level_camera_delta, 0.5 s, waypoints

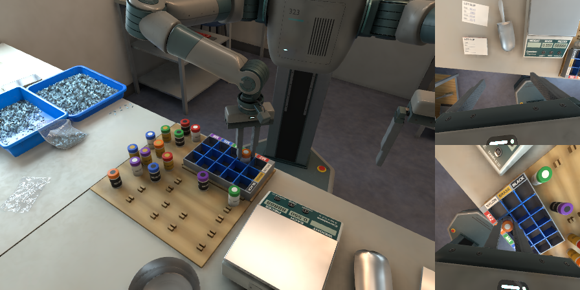R 87 622 661, 0 100 0, -99 0 -17, 30. L 421 452 434, 0 100 0, -93 0 36, 128. Base. Camera 689, 0 67 75, 100 0 0

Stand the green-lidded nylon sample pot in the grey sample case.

R499473497500500500515 L500500500 B500500500
